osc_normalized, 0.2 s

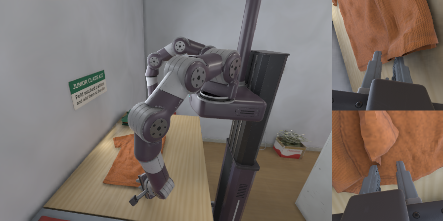R 392 -195 40, 11 4 -99, 99 2 11, 29. L 344 233 40, 54 -55 -64, -45 45 -77, 21. Base. Camera 165 752 647, 12 -91 -40, -99 -14 2

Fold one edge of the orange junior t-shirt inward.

[0.018, -0.040, 0.048, 0.000, 0.000, 0.000, 0.39, 0.063, 0.054, 0.020, 0.000, 0.000, 0.000, 0.55, 0.000, 0.000, 0.000]
